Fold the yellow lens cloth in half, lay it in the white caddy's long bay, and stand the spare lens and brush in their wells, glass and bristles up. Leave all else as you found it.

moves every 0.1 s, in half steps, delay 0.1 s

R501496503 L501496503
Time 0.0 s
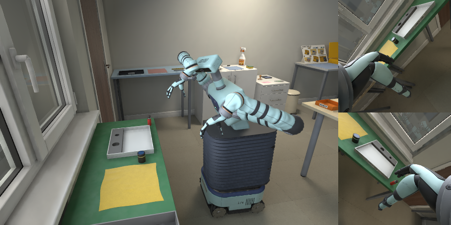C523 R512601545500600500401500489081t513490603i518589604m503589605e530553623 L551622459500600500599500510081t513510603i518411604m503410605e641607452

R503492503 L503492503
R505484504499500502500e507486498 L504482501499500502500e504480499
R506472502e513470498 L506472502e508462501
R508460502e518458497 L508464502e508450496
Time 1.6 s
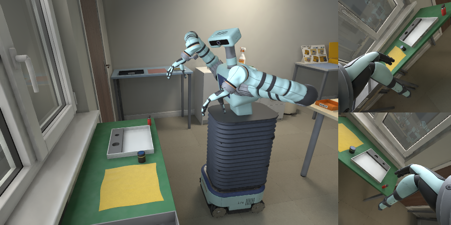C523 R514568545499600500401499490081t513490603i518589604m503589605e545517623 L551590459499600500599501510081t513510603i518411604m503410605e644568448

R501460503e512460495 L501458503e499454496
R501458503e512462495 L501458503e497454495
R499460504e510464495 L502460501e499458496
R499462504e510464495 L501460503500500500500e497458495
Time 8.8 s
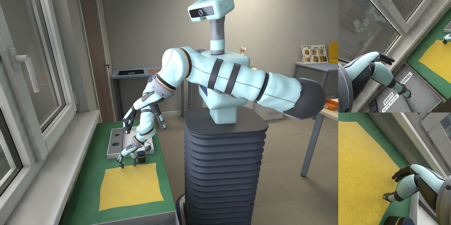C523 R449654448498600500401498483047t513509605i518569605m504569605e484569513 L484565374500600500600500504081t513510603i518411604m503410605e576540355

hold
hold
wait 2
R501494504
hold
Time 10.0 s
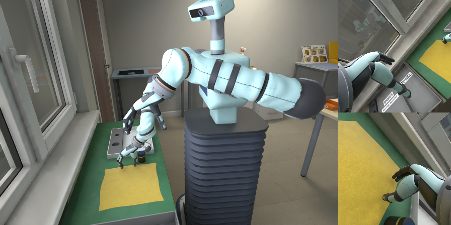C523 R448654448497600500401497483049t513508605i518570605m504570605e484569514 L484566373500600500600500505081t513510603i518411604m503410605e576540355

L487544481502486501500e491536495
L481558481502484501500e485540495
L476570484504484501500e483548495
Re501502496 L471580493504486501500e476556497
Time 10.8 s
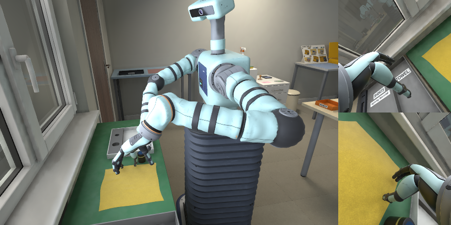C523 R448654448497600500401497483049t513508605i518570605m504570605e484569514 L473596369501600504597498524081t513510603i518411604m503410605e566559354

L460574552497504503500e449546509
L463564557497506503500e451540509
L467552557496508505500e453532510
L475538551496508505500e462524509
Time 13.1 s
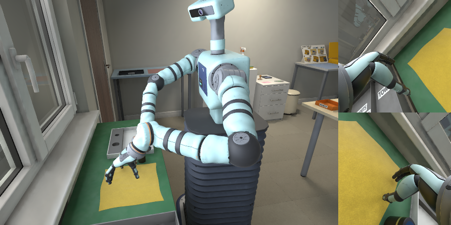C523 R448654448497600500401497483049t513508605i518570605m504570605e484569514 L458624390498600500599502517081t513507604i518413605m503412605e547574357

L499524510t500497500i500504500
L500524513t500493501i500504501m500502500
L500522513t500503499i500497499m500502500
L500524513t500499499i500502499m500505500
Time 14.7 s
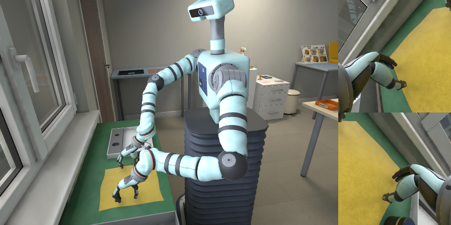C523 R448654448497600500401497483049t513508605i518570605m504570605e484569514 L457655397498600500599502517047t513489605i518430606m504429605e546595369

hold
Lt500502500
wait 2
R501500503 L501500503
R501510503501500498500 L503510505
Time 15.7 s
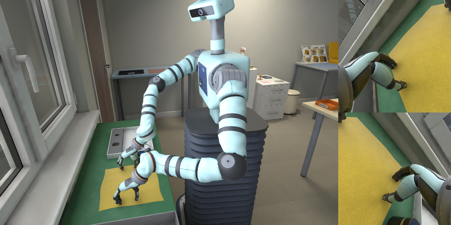C523 R448657448498600500401498483049t512508605i518570605m504570605e486572513 L457657398498600500599502517050t512492605i518429605m504430605e546597370

L502506501
L503504499
Rt500502500i500499500 Lt501498500i500502501
Rt501507500i500496500m500498500 L502502501t501493500i500505501m500502500
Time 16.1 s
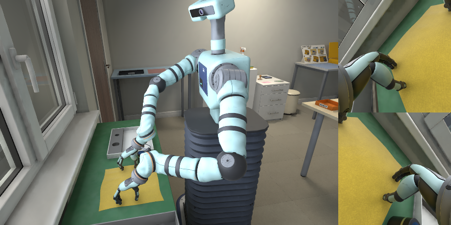C523 R448657448499600500401499483049t512509605i518570605m504570605e486572513 L457657398498600500599502517050t512492604i518429605m504430605e546597370

Rt501501500i500499500m500499500 Lt501488499i500509500m500504499
Rt501507500i500497500m500498500 Lt501485498i500509499m500505499
R499500502t501512498i500494499m500496499 L500500500t501485498i500508498m500505499
Rt501515498i500492499m500495499 Lt501500500i500495500m500499501
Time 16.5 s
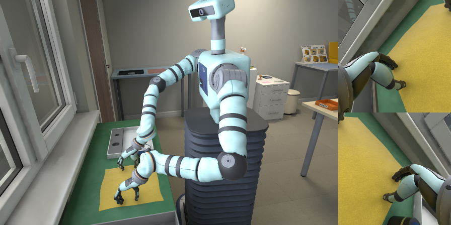C523 R449657448499600500401499483047t512509605i518568605m504569605e486572513 L457657398498600500599502517041t512489604i518437605m504433605e546597370

Rt502515498i500492499m500495499 L500500500t500503501i500495501m500500501
Rt500498501i500502501m500499501 Lt500505501i500495501m500500501
Rt500497501i500502501 L502502501t500502501
Rt500495501m500499501 Lt500496500i500504500m500502500
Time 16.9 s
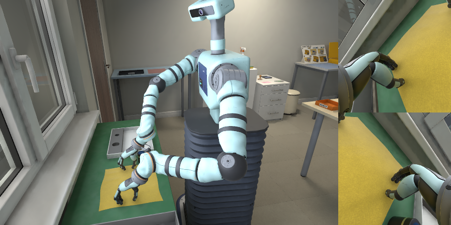C523 R448657448498600500401498483031t513520604i518562605m504564605e486572513 L457657398498600500599502517037t513484604i518434605m504434605e546597370

Rt500495501m500498500 L504502501t501491499i500508499m500503499
Rt499495501 Lt501487498i500510499m500504499
R501502503t500498501i500499500 Lt501487497i500508498m500504499
Rt500504500i500496500m500498500 L499500502t501487498i500506499m500504500
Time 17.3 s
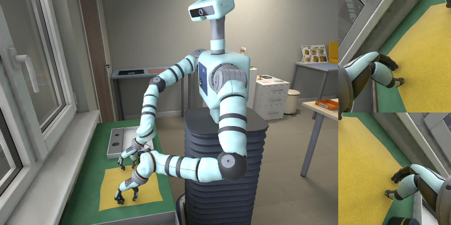C523 R448657448498600500401498483032t513519604i518563605m504563605e486572513 L457657398498600500599502517030t513481604i518441605m504437605e546597370

Rt500509498i500493498m500497499 Lt500504501i500496501m500501501
R499498502t501513497i500490498m500495499 L502498501500500500500
Rt501513497 Lm500500501
Rt501509498i500495499m500496499 Lt499509502
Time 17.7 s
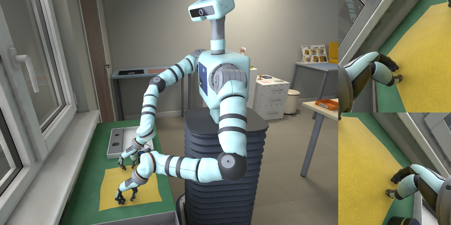C523 R448657448499600500401499483021t513524603i518556604m504560605e486572513 L457658398498600500599502517021t513475603i518442605m504440605e546597370

Rt500506499i500496500m500496500 Lt499509502i500498501
L504498501t499510501i500498500
Rt499491503i500503502m500500501 L504500501t499504501i500503500m500502500
R504500501t499492503 L504502501t500498500m500501500
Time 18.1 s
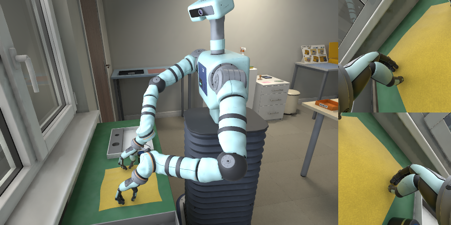C523 R448657448498600500401498483006t514534601i518550604m504555604e486572513 L457657398498600500599502517027t513479604i518439606m504440605e546597370

Rt499493503i500502502m500499501 L504504501t500491499i500507499m500503499
R504500501t500498501i500501501m500500501 L504504501t501487497i500508498m500504499
Rt500504499i500496499m500498499 Lt501487497i500508498m500504499
Rt501511497i500492497m500495498 Lt501488496m500504499
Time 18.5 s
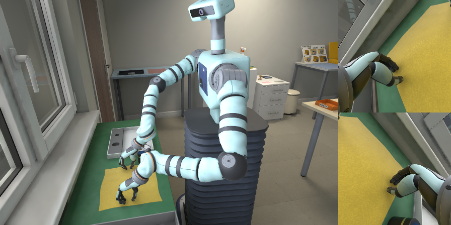C523 R448657448498600500401498483014t513528604i518553606m504556605e486572512 L457657398498600500599502517019t513476604i518446605m504443605e546597370

Rt501510497 Lt501490497i500503499
R501500503 Li500502500m500503500
R501498503t500492502i500506502m500500501 Lt500498500i500501500
Rm500501502 L504500501t500498500i500501500
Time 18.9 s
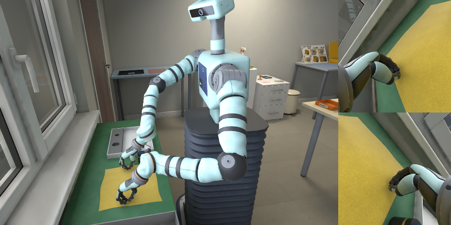C523 R448658448498600500401498483000t513536602i518546603m504552603e486572512 L457658398498600500599502517002t514464601i518452603m504447603e546597371

L501496503t499511504i500494502m500497502
Rt499493502i500505502m500501502 Lt499505502i500498501m500499501
Rt499493501 L502498501t500499500i500502500m500501500
Rt499494501 Lt501492498i500506499m500503500
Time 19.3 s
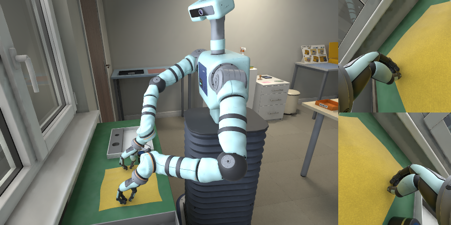C523 R448657448498600500401498483009t513530604i517551605m504552605e486572513 L457658398498600500599502517007t513468603i518449604m504447604e546597371

Rt500494501
Rt500501501i500498500m500498500
R501504503t500503499i500497499m500498499 L502502501t500496499i500504499m500503499
R501506503t501509498i500493498m500497499 L502504501t499507503i500498502m500501501
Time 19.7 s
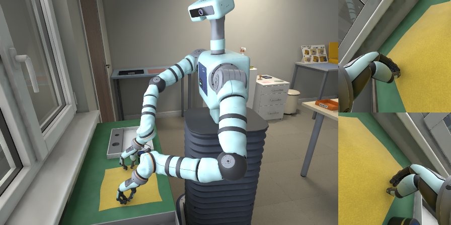C523 R448657448498600500401498483013t513526604i517551606m504551606e486572513 L457658398498600500599502517000t514462602i518453604m504448604e546597370

R501504503t502515496i500490497m500495498 Li500496501m500498501
R499500504 Lt500502501i499500500m500500501
Lt499504501i500499500m500502500
R500498500i499496498m500497499 Lt499500501i500502501m500504501
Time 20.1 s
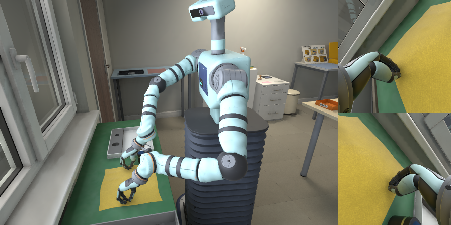C523 R448658448498600500401498483000t513535602i518544604m504547604e486572513 L457658398498600500599502517002t513465603i518453604m504448605e546597371

R502500501t501506498 L504502501
Ri499495499 Lt500499501i500503501m500504501
Rt501506497m500499500 Lt500497501i500505500m500499500
Rm500499500 Lt500496500i500506499
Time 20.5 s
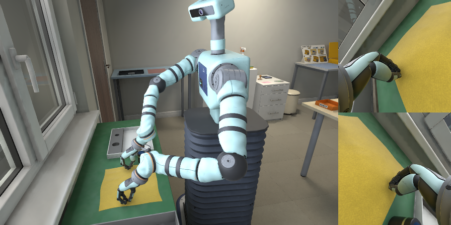C523 R448658448498600500401498483000t513537602i517543604m504544603e486572512 L457657398497600500599503517001t513466604i518455606m504450606e546597370

Rt502507497i500495498m500498500 Lt500495500i500506498m500499499
Lt500495499i500503499m500502499
Rt501496502i501500501m500501502 Lt501493497i499506498m500504499
R500496500t501498502i501499501m500498502 L502500501t501488494i499510496m500506498
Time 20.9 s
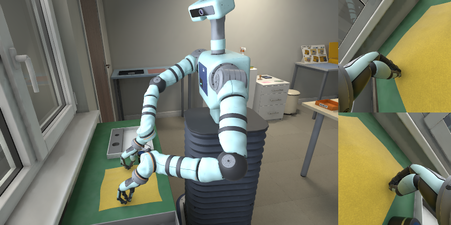C523 R448658448498600500401498483000t512536602i517543604m504543603e486572512 L457657398498600500599502517000t513463605i518456606m504449605e546597370

R502494501t501499502i501498501 L499500502t502486494i499512496
R502496501t501502501i500496499m500496500
Rt500504501m500495500 L503498503i498509496
Rt500505500 Lt503489496i497508496m500503499
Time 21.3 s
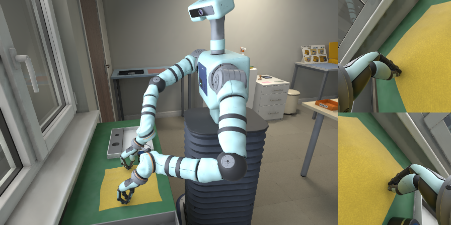C523 R448657448498600500401498483000t512533605i518542605m504542605e486572513 L457658398498600500599502517000t511459603i519460605m504453604e546597370

Rt501507500i500497499
Rt501507498i499498500m500498499
R501496503t501511496i499494498m500496498 Li500508497
Rt502518494i498489496m501494497
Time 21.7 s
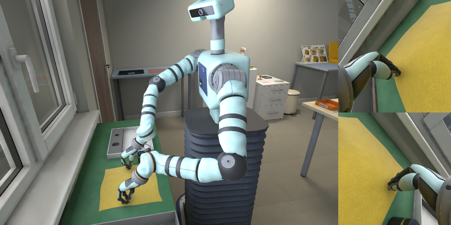C523 R448657448498600500401498483000t512535606i519542606m503540606e486572513 L457658398498600500599502517000t509459603i516460604m503453604e546597370

Rt502518493i498488495m501493496
hold
Lt504489496
hold
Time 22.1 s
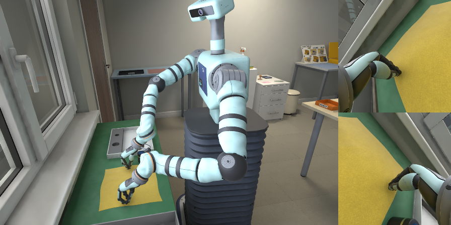C523 R448657448498600500401498483000t512535605i514542605m504538606e486571513 L457658398498600500599502517000t510459603i518461604m503453604e546597370

Rt501502499i504500500m499503500
R502494501 L501492503m500504499
R504484499t501502499 L501478504i498508497
R504474499t501506498i500496499m500500499e493492508 L501468504499500502500
